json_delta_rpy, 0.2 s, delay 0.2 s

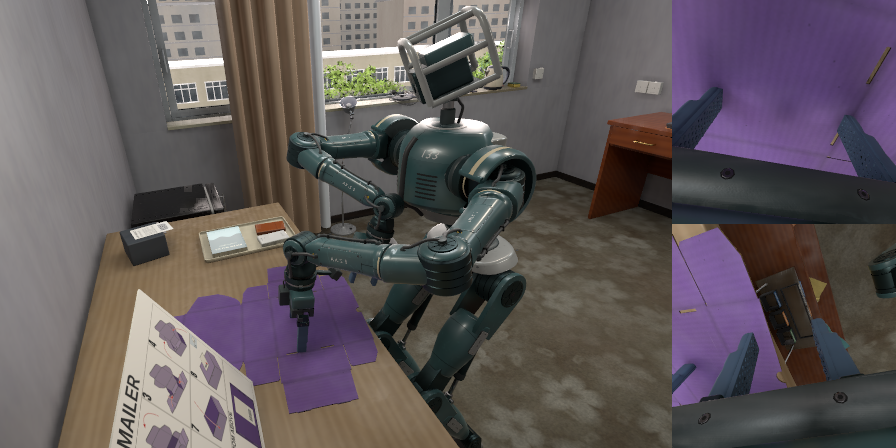R 302 52 836, 31 -6 -95, -93 19 -32, 52. L 515 137 815, 12 -2 -99, 19 98 0, 110. Base. Camera 719 863 1437, -35 -83 -43, -91 41 -4

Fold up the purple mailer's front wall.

{"right": {"position": {"x": 2.2, "y": -0.4, "z": -10.2}, "rotation": {"roll": -0.4, "pitch": -1.1, "yaw": 0.2}, "grip": 0.00}}
